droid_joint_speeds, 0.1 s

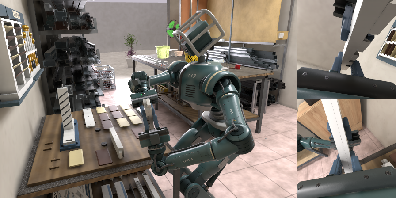R joints 84 -7 -68 77 -99 61 8, 434 262 195, 7 76 -65, 96 -22 -16, 23. L joints 54 62 -80 90 61 99 -108, 454 315 245, 10 -28 96, 96 -22 -16, 23. Torso joints 182. Base. Camera 701 1028 532, -31 -90 -30, -94 34 -3

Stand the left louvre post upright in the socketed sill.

[0.00, 0.00, 0.00, 0.00, 0.00, 0.00, 0.00, 0.59, 0.00, 0.00, 0.00, 0.00, 0.00, 0.00, 0.00, 0.91, 0.000, 0.000, 0.000, 0.00]
